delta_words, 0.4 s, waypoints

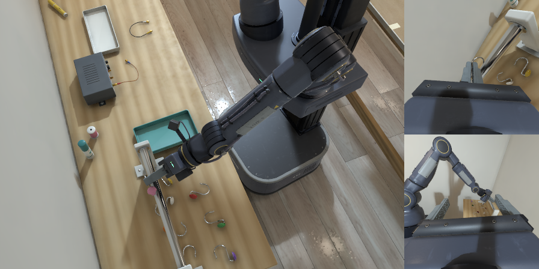R -40 724 821, 24 7 -97, -94 -24 -25, 110. L -171 953 366, -81 50 -30, 29 79 54, 3. Camera 1959, -3 88 47, 100 3 0

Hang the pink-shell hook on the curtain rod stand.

R down 1 L right 24 up 6 away 9 tipaway 1 ccw 1 tipleft 1 close 3
